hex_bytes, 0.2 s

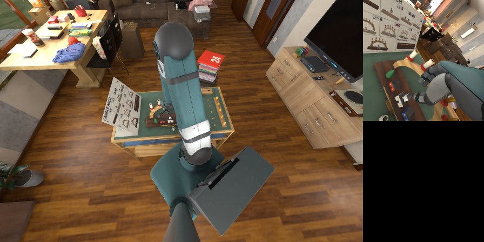R -110 724 499, 5 100 4, -47 -1 88, 28, tips 15 25 125, 24 68 126, 7 68 125. Base. Camera 1709, 0 87 50, 100 0 0

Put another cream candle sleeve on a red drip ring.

7E36E9A0481083A88EB68800800800800800800800800800800800800
